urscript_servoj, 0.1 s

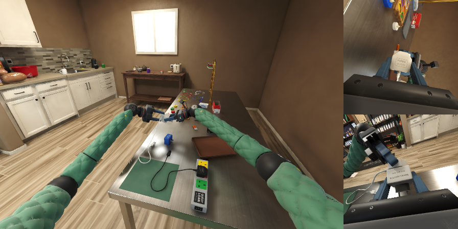R joints 72 8 -65 56 -57 55 -62, 986 217 115, -3 94 -33, 100 0 -9, 54. L joints 47 35 -26 84 -88 61 40, 978 258 129, 47 -80 -37, 8 -38 92, 49. Torso joints 558. Camera 157 21 549, 89 17 -43, 19 -98 0
servoj([1.2511, 0.1482, -1.1371, 0.9782, -0.9906, 0.9674, -1.0820]) # right
rq_move(129) # right
servoj([0.8220, 0.6185, -0.4460, 1.4671, -1.5414, 1.0717, 0.7023]) # left
rq_move(141) # left
set_torso([0.558])

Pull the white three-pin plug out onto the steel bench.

servoj([1.2502, 0.1480, -1.1363, 0.9783, -0.9903, 0.9662, -1.0828]) # right
rq_move(151) # right
servoj([0.8232, 0.6186, -0.4477, 1.4675, -1.5426, 1.0716, 0.7056]) # left
rq_move(165) # left
